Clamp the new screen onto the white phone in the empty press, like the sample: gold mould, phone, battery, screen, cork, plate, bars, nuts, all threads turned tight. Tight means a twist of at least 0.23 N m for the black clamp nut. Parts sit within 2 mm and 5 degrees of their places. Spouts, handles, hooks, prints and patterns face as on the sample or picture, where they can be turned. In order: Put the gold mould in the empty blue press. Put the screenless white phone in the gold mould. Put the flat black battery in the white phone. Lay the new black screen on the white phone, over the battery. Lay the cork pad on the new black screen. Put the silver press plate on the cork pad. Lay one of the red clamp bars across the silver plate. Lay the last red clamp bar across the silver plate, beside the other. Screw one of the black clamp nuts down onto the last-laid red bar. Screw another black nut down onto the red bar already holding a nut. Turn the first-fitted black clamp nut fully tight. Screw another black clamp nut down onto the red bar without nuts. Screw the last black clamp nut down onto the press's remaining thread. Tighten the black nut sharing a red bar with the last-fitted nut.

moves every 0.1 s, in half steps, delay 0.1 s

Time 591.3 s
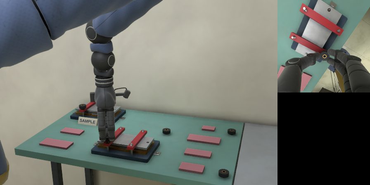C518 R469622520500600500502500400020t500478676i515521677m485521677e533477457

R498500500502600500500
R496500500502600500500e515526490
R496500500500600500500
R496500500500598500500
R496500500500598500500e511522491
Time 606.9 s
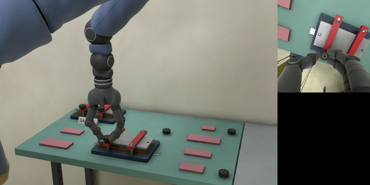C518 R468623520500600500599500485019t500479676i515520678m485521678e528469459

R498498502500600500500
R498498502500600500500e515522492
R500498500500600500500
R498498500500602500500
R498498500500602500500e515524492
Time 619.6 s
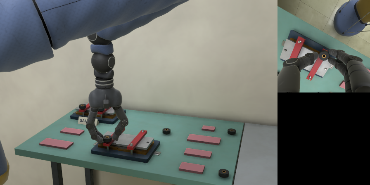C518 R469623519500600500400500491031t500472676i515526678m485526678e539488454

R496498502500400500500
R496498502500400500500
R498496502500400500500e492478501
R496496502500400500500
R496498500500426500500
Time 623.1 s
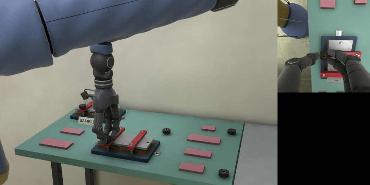C518 R468623519500600500538500592021t500477676i515521678m485520677e543499452

Rt500506498i500496499m500496499
Rt500499500i500501500m500501500
Rt500498500i500502500m500502500
Rt500498500i500503500m500503500
Rt500497500i500504500m500504500
Rt500492500i500509500m500509500
Rt500490500i500510500m500511500
Rt500493500i500508500
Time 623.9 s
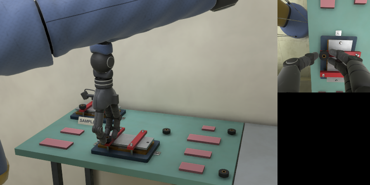C518 R469623519500600500538500593033t500471676i515526678m485526678e543499452

hold
hold
hold
hold
R498494500500496500500
R498488500500488500500
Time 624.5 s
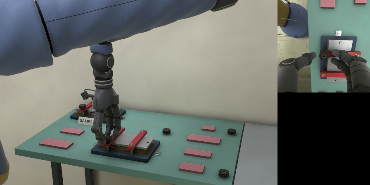C518 R468623519501600500537500593048t500464676i515534678m485534678e543499452

R504476504500474500500e499482492
R511468511500458500500e497470490
R524466523500442500500e500466484
R539472532500428500500e497472488
R550482540500422500500e499480488
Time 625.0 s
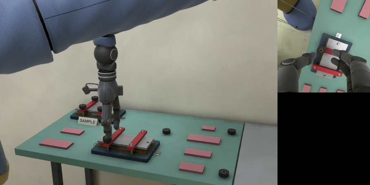C518 R473617522500600500501500600048t500464676i515534678m485534678e542493450

R554490542500420500500e499482492
R554496542500418500500e498486496
R552498542500420498500e496488504
R552500542500420498500e496488504
R552500542500420498500e493488507
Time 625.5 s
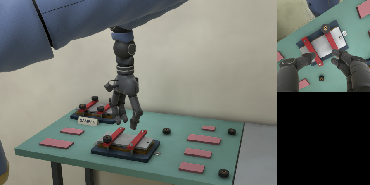C518 R487616534500600500434500575048t500464676i515534678m485534678e541488449

R552500540500418498500e491486509
R552500542500418500500e488486515
R552500542500420500500e488486515
R554500542502420498500e486484517
R552502542502420498500e484484520
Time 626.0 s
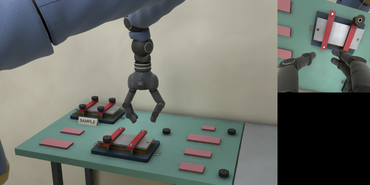C518 R502616545500600500401500510048t500464676i515534678m485534678e538483453

R554502542500418498500e481486526
R552504542500420498500e481488528
R552506542502418498500e478490532
R550516540502418500500e478496534
R544526535500420500500
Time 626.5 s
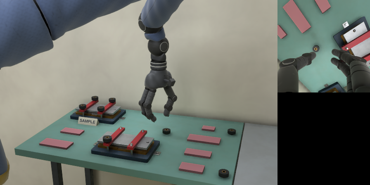C518 R516618556500600500420500440048t500464676i515534678m485534678e532478460

R533534526500430498500e490526531
R517538514502440498500e511548513
R504534504502454498500e522560500
R502524500500466498500e516546500
R498516500500476498500e508530503
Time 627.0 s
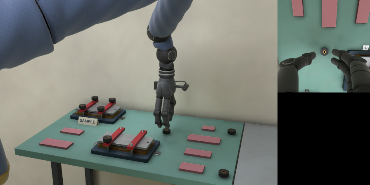C518 R523628561500600500464500407048t500464676i515534678m485534678e532485465

R494512499500484498500e506524503
R494506501500490500500e508526499
R498502502e511526495
Re506520499
hold
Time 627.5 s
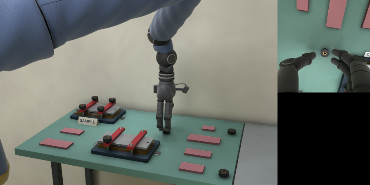C518 R523630561500600500474500403048t500464676i515534678m485534678e534491464

hold
R496496500
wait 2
Rt500501500
R498504500t500505500i500496500m500496500
R496510500
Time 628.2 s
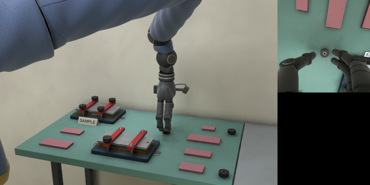C518 R523630561500600500474500403048t500464676i515534678m485534678e534492464

R496516500500498500500t500505500i500496500m500496500
R498516500t500505500i500496500m500496500
R498512500t500505500i500496500m500496500
R498508500t500505500i500496500m500496500
Rt500505500i500496500m500496500
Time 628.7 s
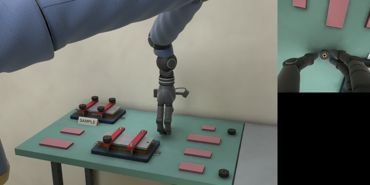C518 R523634561500600500475500403035t500472676i515529678m485529678e534495465

Rt500504500i500496500m500496500
Rt500504500i500496500m500496500
Rt500505500i500496500m500496500
Rt500501500i500501500m500501500
Rt500504498i500497499m500498499
Rt500508497i500493498m500494498
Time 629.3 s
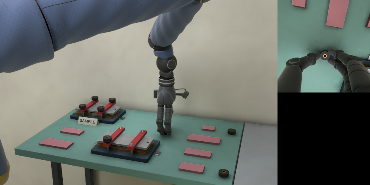C518 R523635561500600500475500403024t500478677i515524678m485524678e534495465

Rt500511496i500490497m500491497
hold
Rt500511496m500491498
Ri500491497
R498492500500492498500
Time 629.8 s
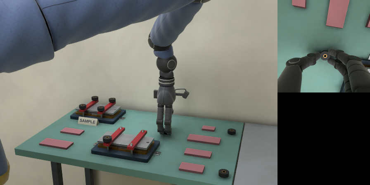C518 R523635561500600500475500403022t500479676i515523678m485523677e534495465

R496484500500482498500
R488472499500468500500
R479462494500452500500
R465458490500436500500e490462497
R453460487500424500500e497476494
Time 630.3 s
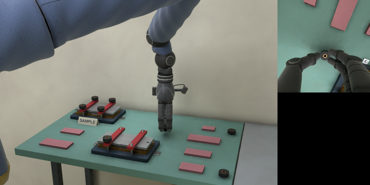C518 R521631560501600501498501400022t500479676i515523678m485523678e533489465

R443466484498420500500e494476497
R440474481498418500500e485466504
R438478481498420500500e477458509
R436480479498420502500e477458509
R438480481498420502500e485472504
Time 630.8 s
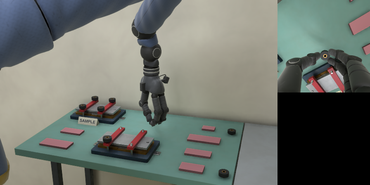C518 R507623556501600501565500424022t500479676i515523678m485523678e529479464

R438482481500418502500e496490500
R438486481500418500500e492488503
R438484481500420500500
R438486481498424500500
R442488481498428500500
